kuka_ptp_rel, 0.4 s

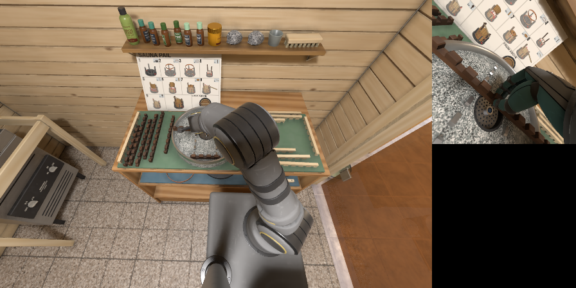R joints -52 30 -16 111 -69 19 103, 483 241 99, 8 -2 -100, 100 -1 8, 8, tips 12 28 104, 19 48 105, 6 49 105. Torso joints 521. Base. Head 2 58. Camera 8 162 719, 53 2 -85, 3 -100 0

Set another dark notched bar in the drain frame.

PTP_REL {A1 -1.73, A2 2.61, A3 -1.88, A4 -0.26, A5 -2.82, A6 -1.25, A7 4.85}
GRIP(0.0)
